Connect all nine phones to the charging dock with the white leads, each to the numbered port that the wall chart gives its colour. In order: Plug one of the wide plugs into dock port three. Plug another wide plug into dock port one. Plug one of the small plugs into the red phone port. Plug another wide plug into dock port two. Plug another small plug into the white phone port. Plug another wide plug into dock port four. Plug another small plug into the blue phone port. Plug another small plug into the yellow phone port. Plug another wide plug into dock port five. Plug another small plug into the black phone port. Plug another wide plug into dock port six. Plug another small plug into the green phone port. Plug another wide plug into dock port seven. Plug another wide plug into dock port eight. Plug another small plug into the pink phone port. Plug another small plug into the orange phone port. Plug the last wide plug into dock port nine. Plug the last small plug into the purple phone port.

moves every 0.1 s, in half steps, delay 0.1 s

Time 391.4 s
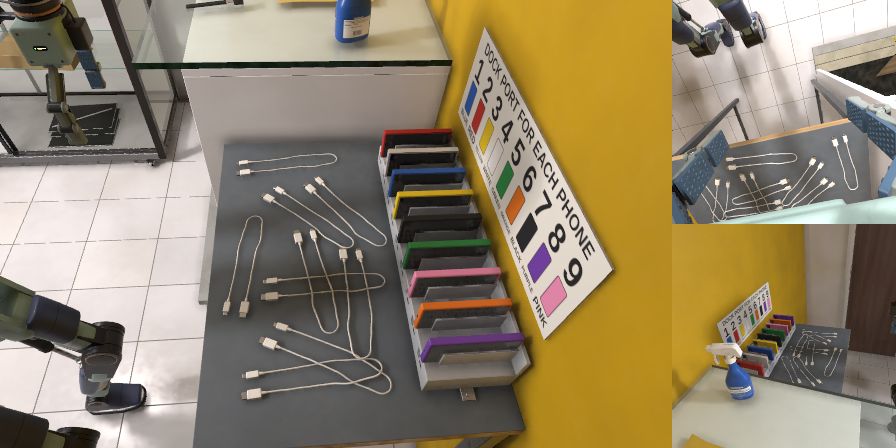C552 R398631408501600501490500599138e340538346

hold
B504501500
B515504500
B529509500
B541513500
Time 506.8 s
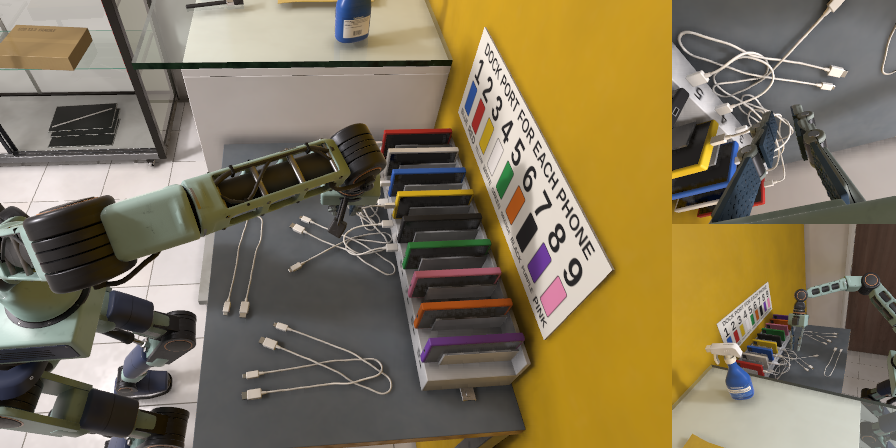C552 R510674395498590543400501493022e435608322

R471518521503442500500e541546516
R472520520503444503500
R472522520503444503500
R472524523501444502500
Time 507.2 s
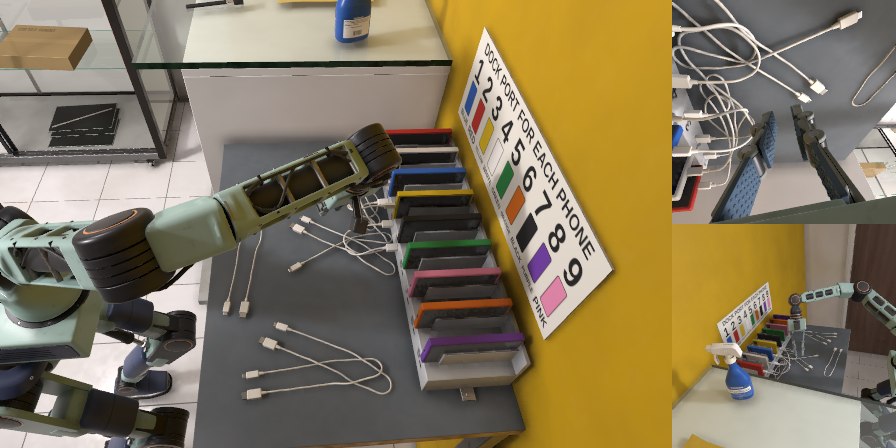C552 R503678399479590539413501451022e443617326

R472526520501446502500
R475524517501450502500
R484518513501462502500
R489510509500476503500
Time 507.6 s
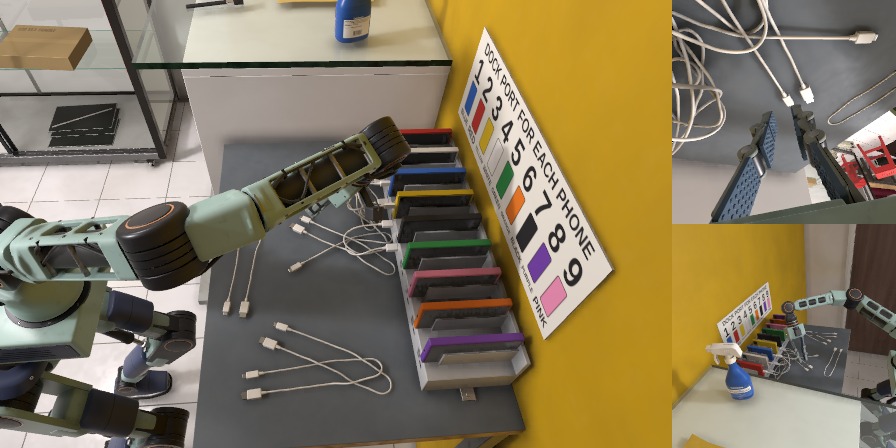C552 R497684403464589529439501420022e450624335

R495506504500488500500
R498502501
hold
hold
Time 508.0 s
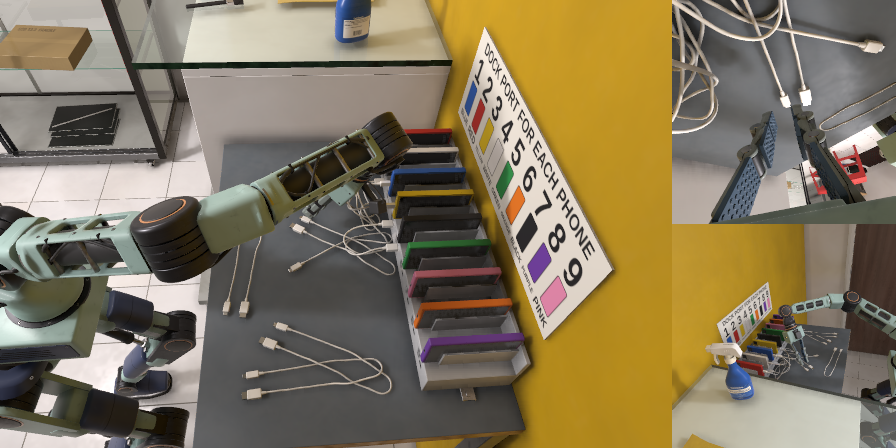C552 R496685404460588524449501414022e451626338

R497510503
R494520505500496500500
R493530503498494501500
R493534503498494501500
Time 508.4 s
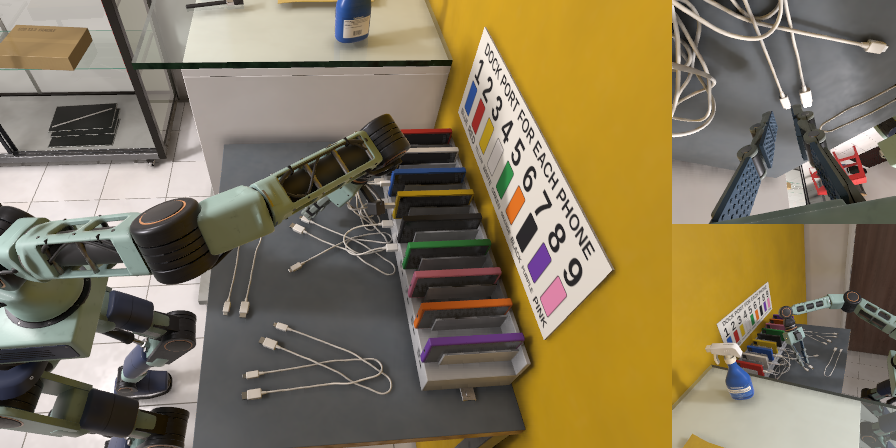C552 R495687405460589524450501413022e452626338

R494530502500496500500
R497522500
R497514497
R497508497
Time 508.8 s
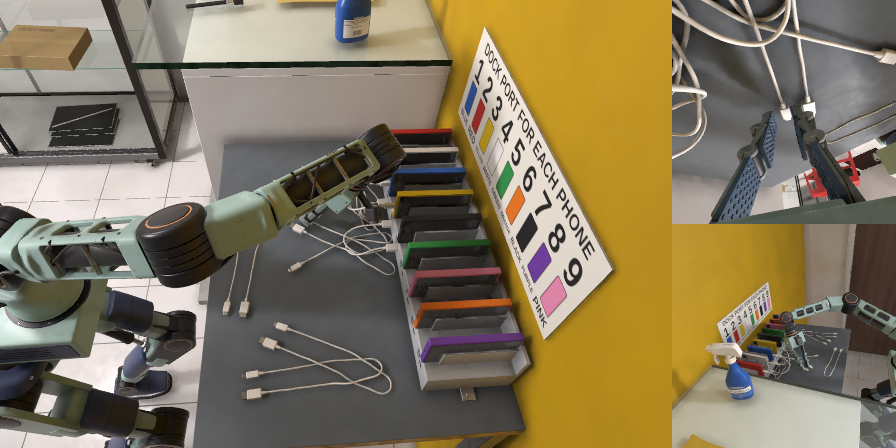C552 R494694405459588522453500412022e452629338

R499504498
hold
hold
hold
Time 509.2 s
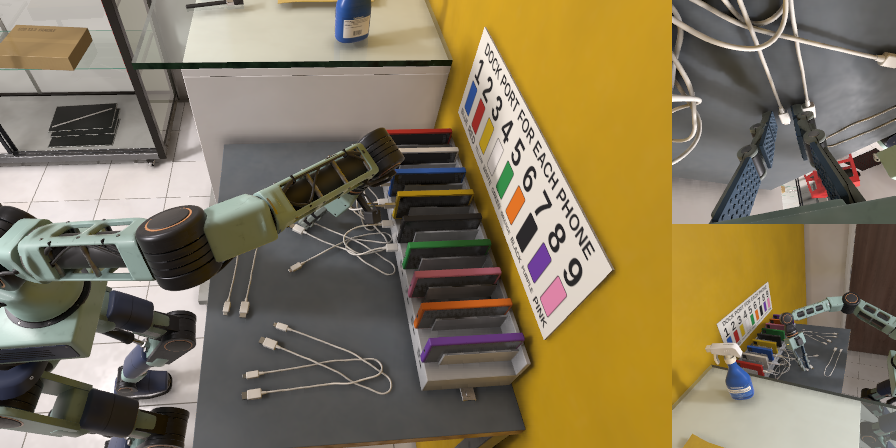C552 R494695405459588522453500412022e452629337

R500500500500500500478
hold
hold
hold
hold
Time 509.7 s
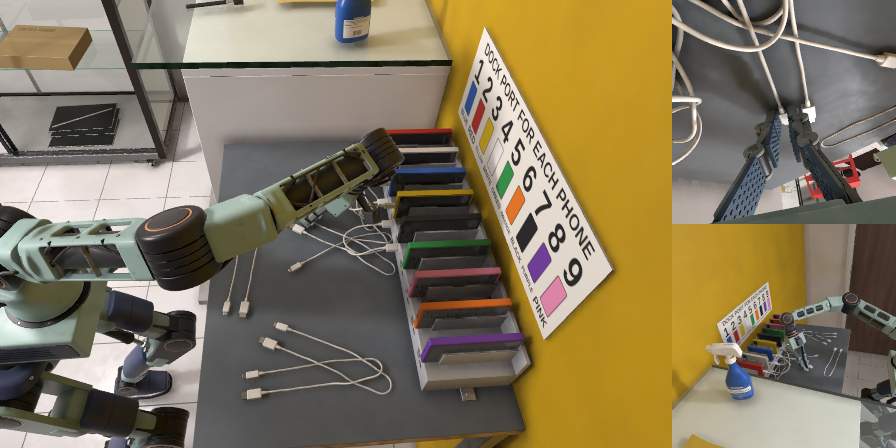C552 R494695405459588522453500412012e452629337

hold
hold
hold
R503492497
R505482496
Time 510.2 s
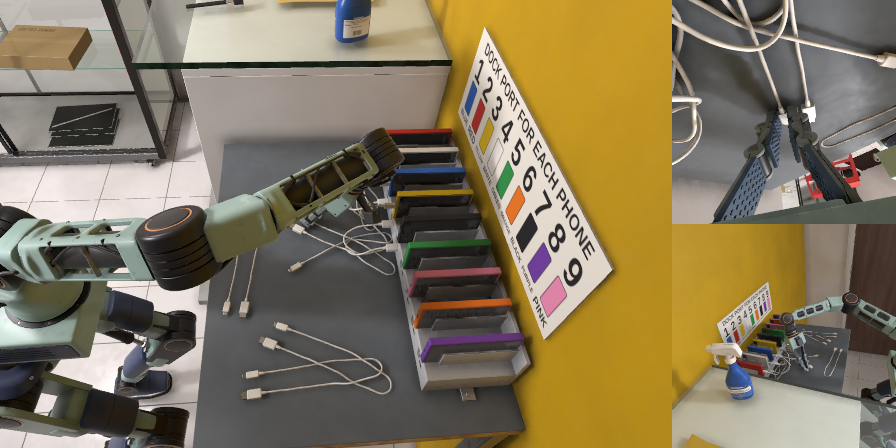C552 R494695405459588522453500412011e452629337

R506470495e501498504
R511462494500502500500
R514458492498510501500
R512460490497518503500
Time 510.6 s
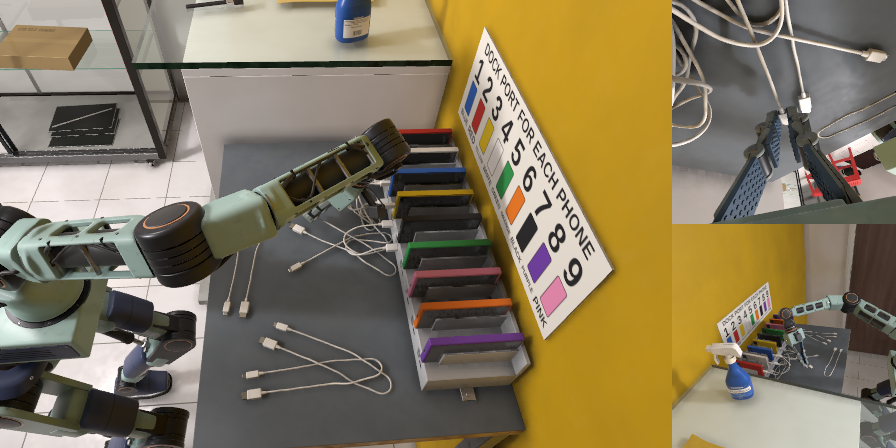C552 R496688404459588523451500413011e452628338

R513468487495532504500
R515474483493544508500
R516480482493550511500
R520486484493552511500
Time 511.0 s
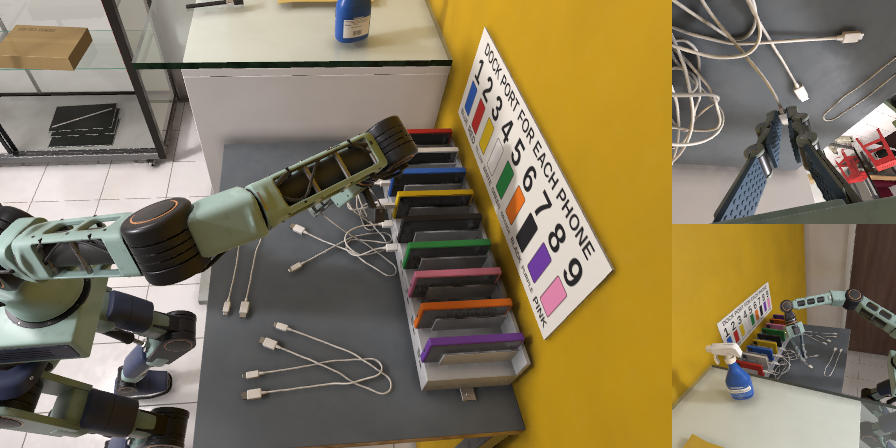C552 R499681401463588530430494429011e450624336

R521488481493554513500
R522490482491552515500
R522490482494552518500
R522490482495550519500e499504486
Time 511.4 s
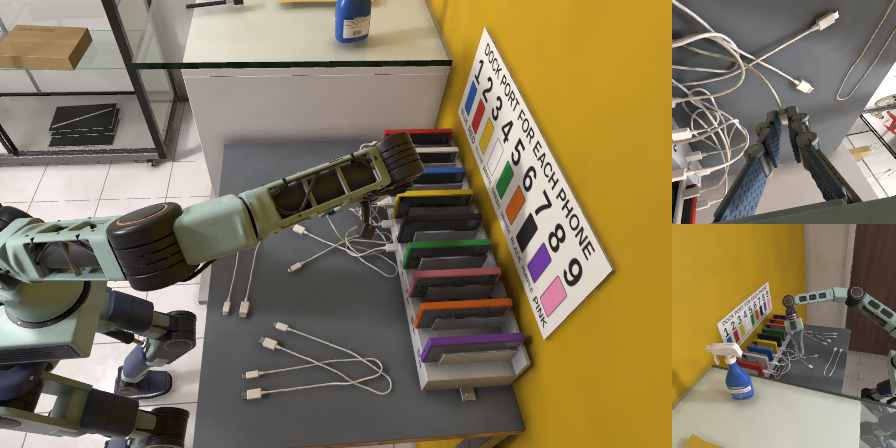C552 R504678397467586539409482463011e447621332

R522490480495550522500e499508486
R521492481496550524500
R519494482500548526500
R522492482503548526500
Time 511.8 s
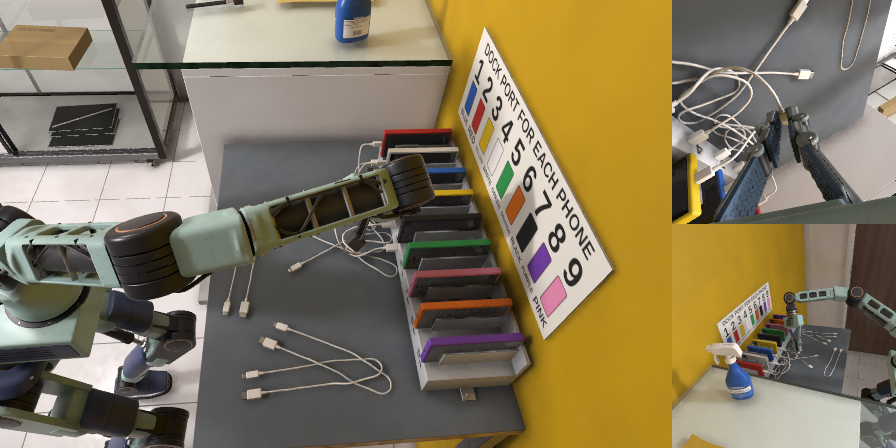C552 R508676393470582549406465500011e447622329

R522494482506546526500
R519494482507548528500
R518494481510548528500
R516494482514544527500
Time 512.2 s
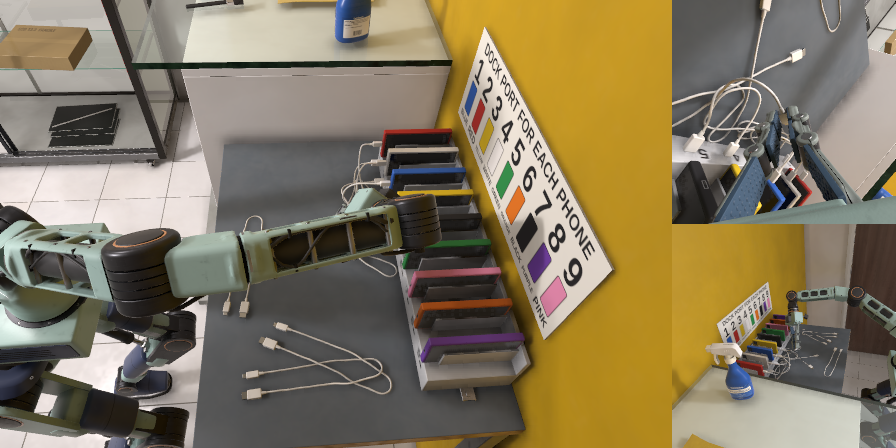C552 R513675389474573563421446530011e446624324

R516494482517544527500
R516496482520544528500
R515498483521544526500e472516440
R515500483524542524500
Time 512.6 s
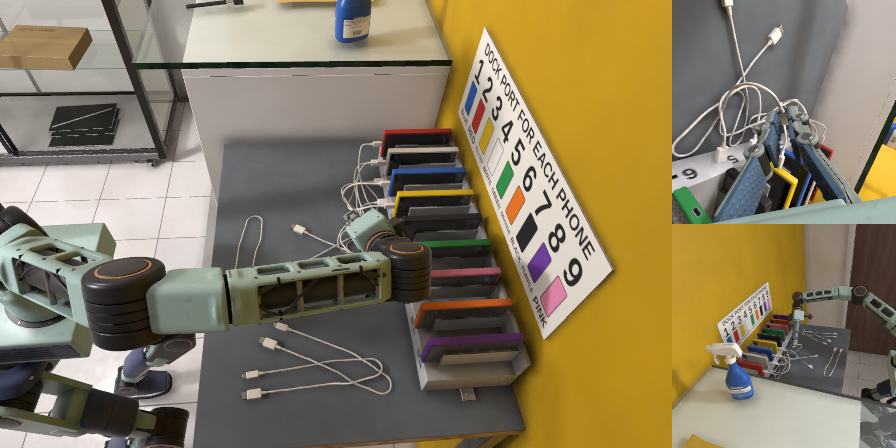C552 R516674385484559579448427544011e442626315

R515504483526542523500
R513508484529542520500
R513510487532542520500
R513510487534542519500
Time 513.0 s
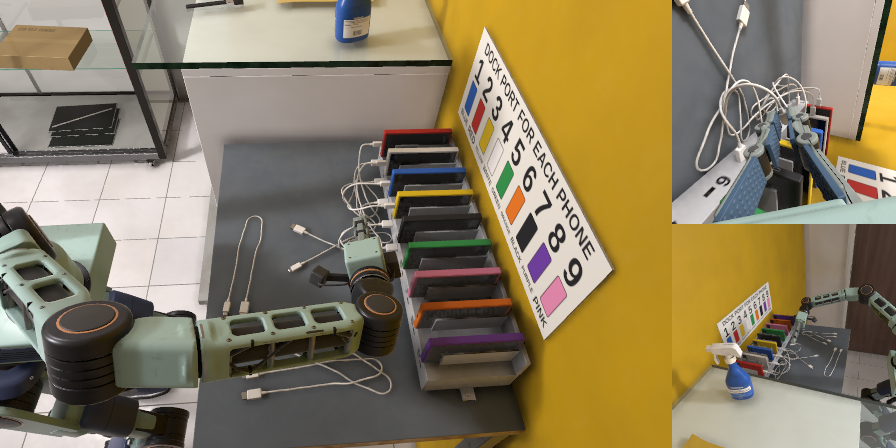C552 R519675381503539592476411539011e434630301

R512510490535540515500
R514510492536538512500
R514510492536538510500
R516510495533534506500
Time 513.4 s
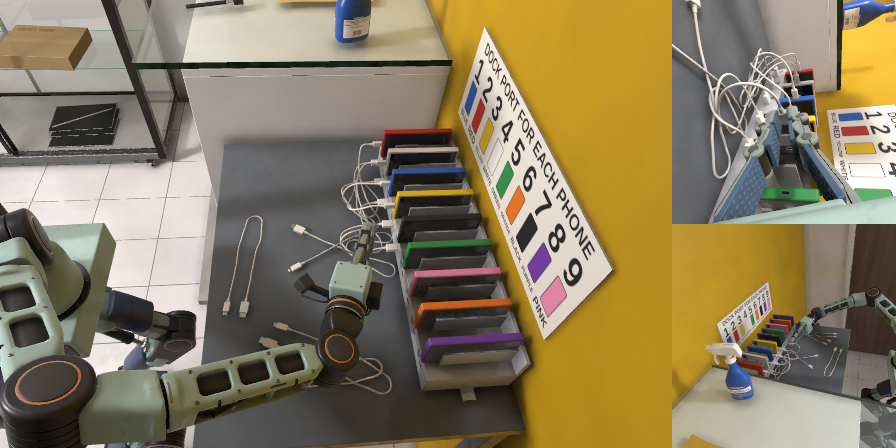C552 R523677379528516595496402517011e424639287

R520506496527526504500
R523506500517518502500
R520502502508510501500
R516500500
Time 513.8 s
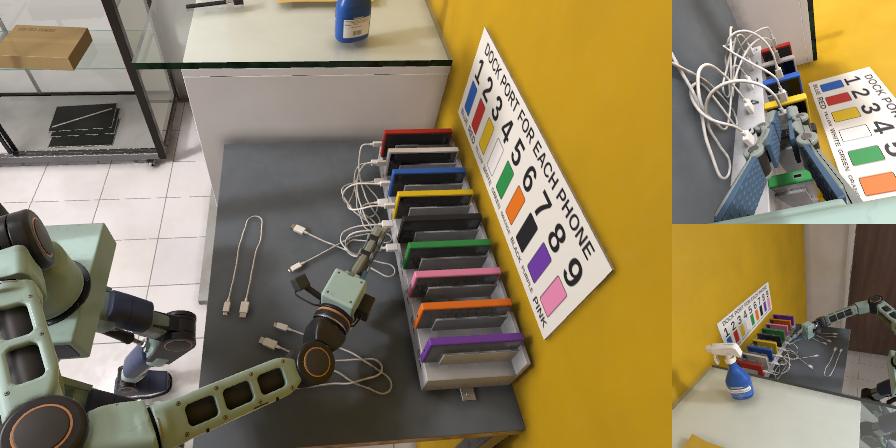C552 R527679378545501589501400500011e419654280

R508500501
hold
R500500500
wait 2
R506500501
